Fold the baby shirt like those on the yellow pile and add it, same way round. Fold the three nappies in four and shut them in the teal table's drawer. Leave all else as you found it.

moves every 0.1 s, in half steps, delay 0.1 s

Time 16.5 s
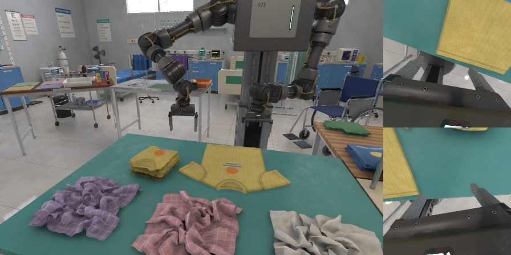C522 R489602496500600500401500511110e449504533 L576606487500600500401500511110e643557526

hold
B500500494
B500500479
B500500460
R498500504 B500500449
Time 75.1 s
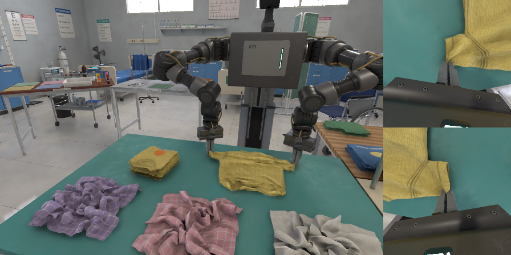C522 R521622474500600500403500475003e470524493 L611622450500600500430500571006e661522434

R497500499
L504500499
hold
R500500500500500500510 L500500500500500500510
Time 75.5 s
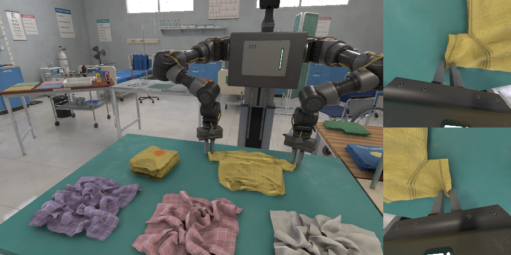C522 R520623474500600500403500475014e470524493 L611623449500600500430500571014e661523434

R498500501 L500500500
R498500501500500500506 L502498499500500500506
R496498501
L504498499500500500503
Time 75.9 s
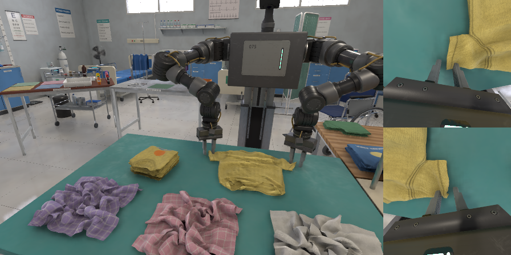C522 R520623474500600500403500475030e470524493 L611623449500600500430500571030e662523434

R496492501 L504494499
R496486501500500500504 L504486499
R496476500500498500500 L504476499500502500500
R496470500 L504470499500504500503
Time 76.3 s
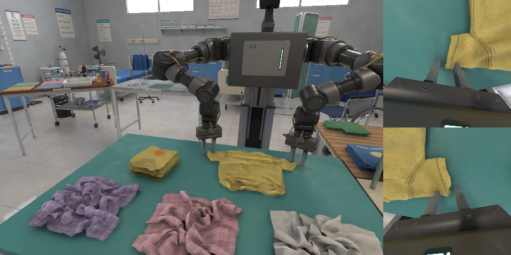C522 R519621474500600500403500475034e469523494 L612621449500600500430500571033e662522434

R495464498500496500500 L505464496
R494462496 L504462494
R494466496500496500500 L502466493500504500500
R496472495500496500503 L500472494
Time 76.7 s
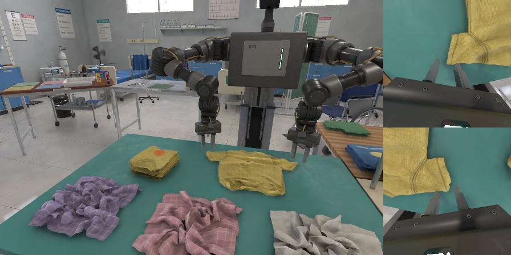C522 R518615474500600500404500473034e468519494 L613615448500600500431500572036e664517433

R497480493 L499480492500504500500
R500484489500496500500 L498484490500504500500
R500488483500496500500 L494488485498504501500
R499488477498494501500 L489488478498504501503
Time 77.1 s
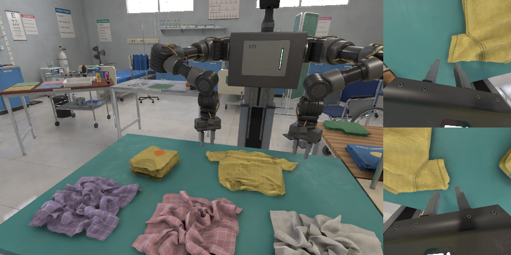C522 R518611473500600500404500471037e467516494 L613611447500600500433500574036e665514433

R499488470e511484489 L487488473497506499500
R500488468498494501500 L486488469497506499500
R500490461496494501500 L483488468496506501500
R501490459496492501500 L482490464496506501500e487482499
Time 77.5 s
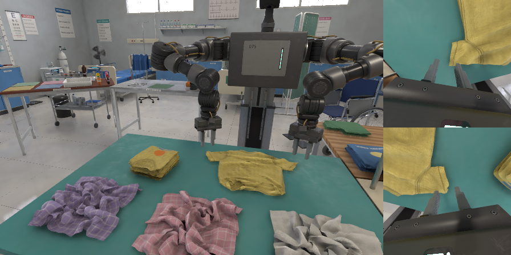C522 R518609468500600499405500468037e469513493 L610608442500600499435501576039e663512433

R501490454496494501500 L480490461496506501500e486484497
R501490452496494501500 L479490459496508500500
R502490450494494502500 L479490457496506501500
R504492449494492502503 L478492455494508502500
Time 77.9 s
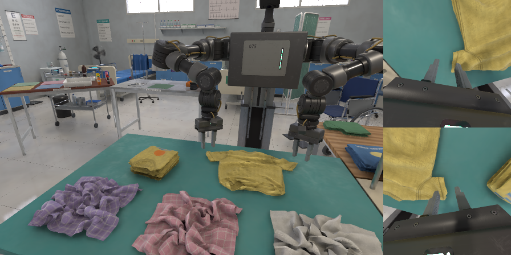C522 R518607460499600497407498464037e471512490 L607607435499600497439502579039e661509433

R503490447496492501500 L477492453494506502500
R502490445496494501500 L475492454494508500500
R502492445494494502500 L475492452496506500500
R502494445494494502500 L475492452496506500500
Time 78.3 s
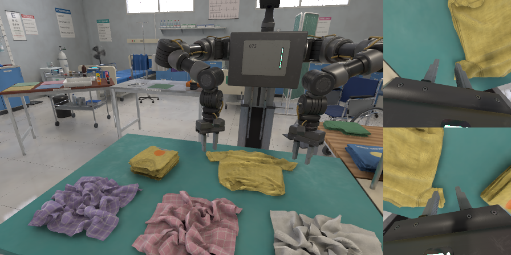C522 R518605450498600494409496459040e475511487 L603605427498600494442504581039e658508433

R503494447494494502500 L475494454494506502500
R501494448496494501500 L479494457494506502500
R502494452496494501500e525488482 L479494459494506502500e479492502
R501494454496494501500e526490483 L480494461496506500500e473490502
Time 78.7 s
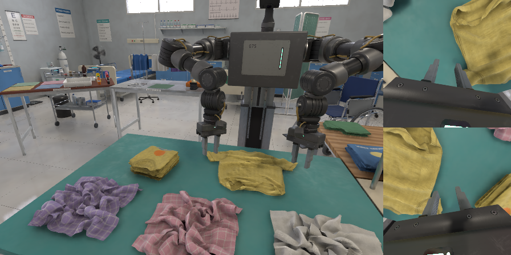C522 R518604440497600491410494456040e480510484 L598604418497600491445506584039e654508433

R503494458494494502500 L481496462496506500500
R502496461 L482496466496504500500
R501498465496496501500 L484498470496504501500
R501498470 L486498475496504501500
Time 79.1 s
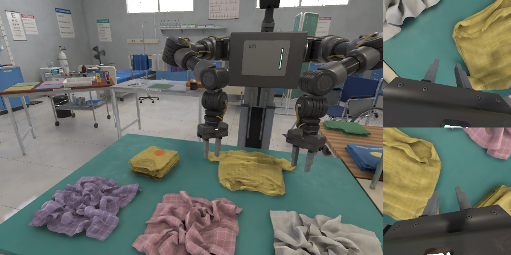C522 R519603432497599488412492453040e484509481 L594603411497599488448508585039e649507433

R501498476498496501500 L490498480
R502498482498498501500 L492498484
R500500489
R500500496498500501500 L497500497
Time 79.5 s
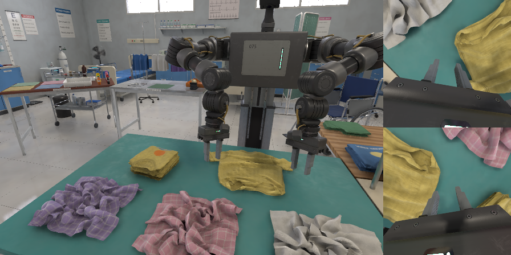C522 R519603427497599487413491451040e487509479 L592603407496599487450509586039e647507433

hold
hold
hold
R503502497503492501500 L496502500501508497500
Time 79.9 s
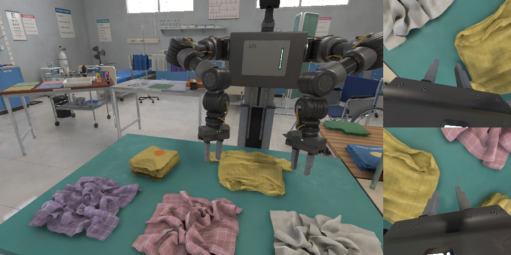C522 R519603426496599486413490451040e488509479 L592603406496599487450509586039e646507433

R508504493503484501497 L489504500501518497500
R515506488505476502500 L482508498502526495500
R518508486505470502500 L480508499505530496500
R522512485507466502496 L476510499504534494500
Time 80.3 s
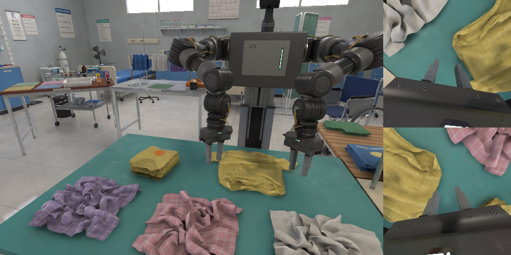C522 R521604424497599488419491442037e490509478 L590604406497599488460509591039e644507434

R522514485507462502496 L476512499505538496500
R523514482507460502500 L472514500504540494500
R522514480507460502500 L474514500507540495500
R524516480507460502500 L472516500507540495500
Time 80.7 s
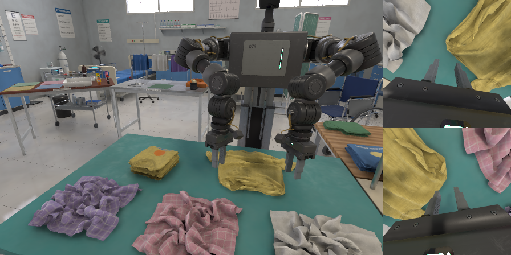C522 R525606421498600492436493424033e497510475 L585606406498600492484507598039e636508435

R522516480507460502497 L474516500507540495497
R523516482507462502500 L474518500505538496497
R519516484506464500500 L476516499506534498500
R518518486506470500500 L478518500504530499500
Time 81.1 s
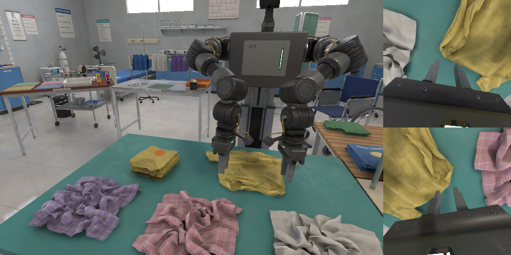C522 R529609418499600497457497410030e507512471 L580609406499600497509503600036e627510438

R515518488504474499500 L483516500504526499500
R512518491502482499500 L489518500502520499500
R507516495502488499500 L493516498502512499500
R501516497 L496518500
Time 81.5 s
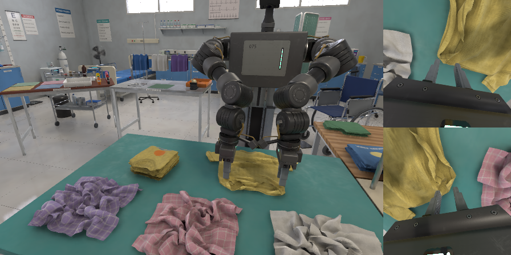C522 R532613416500600499472500404030e515515470 L577613406500600500525500597036e621513440

R502518499 L496518501500502500500
R500520500 L500520500
R500522500 L502520499e501524502
R500522500 L500522500e497530503
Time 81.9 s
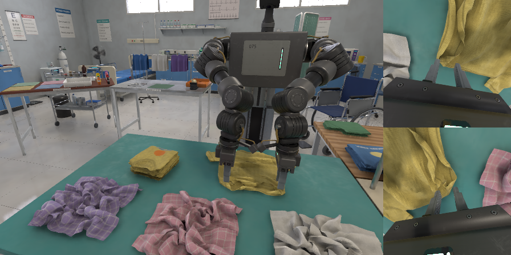C522 R532616415500600500473500404030e518518470 L577616406500600500527500596036e619516441

R500522500 L501522502e496528501
R500520500 L500518500e495522504
R500516500 L500516500e495516504
R501512502 L500514500
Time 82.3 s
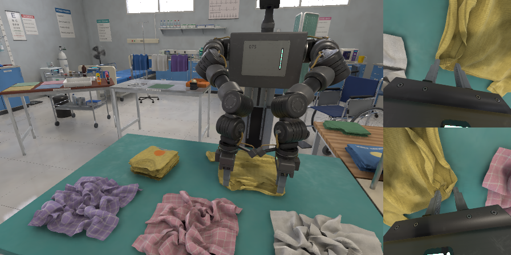C522 R532620415500600500473500404030e519522470 L577620406500600500527500596036e619521442

R501510502 L501512502
hold
R500502500500498500497
hold
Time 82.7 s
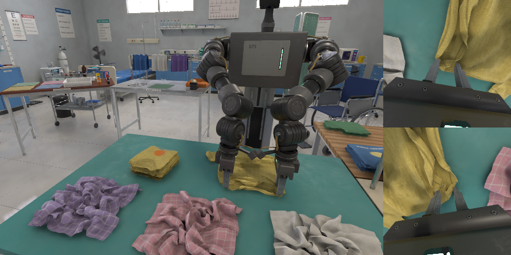C522 R532622415500600500473500404030e520523470 L577622406500600500527500596036e618523442

hold
R500500500
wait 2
R500500500500500500497 L500500500500500500495
hold
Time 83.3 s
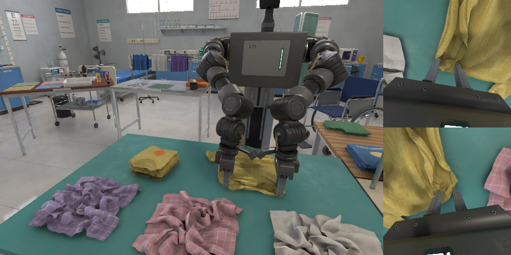C522 R532622415500600500474500403027e520523470 L577622406500600500527500596036e618523442

hold
hold
hold
L500500500
R500500500500500500496 L500500500500500500496
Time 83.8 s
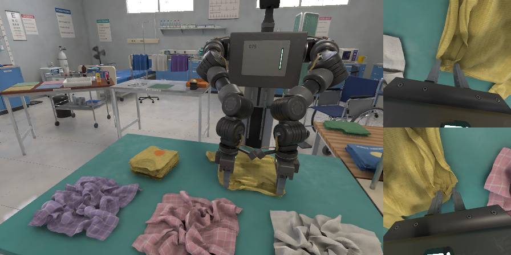C522 R532622415500600500474500403024e520524470 L577622406500600500527500596031e618523442

hold
L500502500
hold
R500500500500502500497 L500500500500500500495
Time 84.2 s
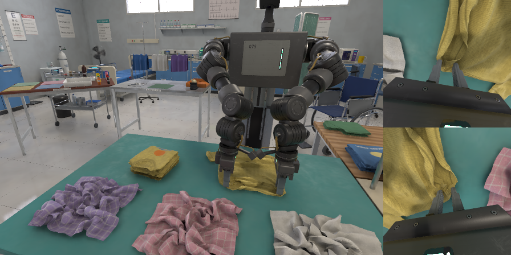C522 R532622415500600500474500403020e520524470 L577622406500600500527500596027e618523442

hold
hold
hold
R501500502500498500496 L500500500500500500496
